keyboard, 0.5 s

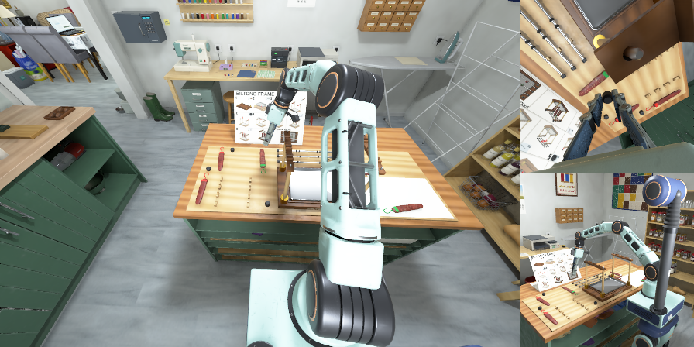R 35 529 659, -26 96 0, -36 -10 -93, 22. Base. Camera 716, 0 76 65, 100 0 0

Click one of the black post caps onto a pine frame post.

> d111 r73 w2 k8 e11 j4 x22
